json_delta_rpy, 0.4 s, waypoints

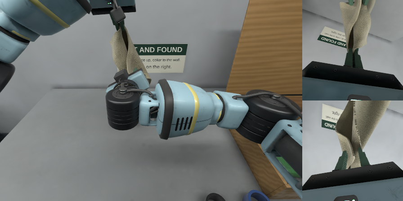R 573 70 366, 98 5 -17, -12 89 -44, 33. L 634 97 503, 64 1 -77, -8 100 -5, 3. Base. Head 0 40. Camera 152 0 604, 77 0 -64, 0 -100 0

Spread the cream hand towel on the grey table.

{"right": {"position": {"x": -0.5, "y": -0.1, "z": 0.1}, "grip": 0.18}, "left": {"position": {"x": -0.2, "y": -0.1, "z": 0.4}, "grip": 0.05}, "base": {"forward": 0.0, "left": 0.1, "turn_left": 0.0}, "head": {"pan": 0.0, "tilt": 0.2}}
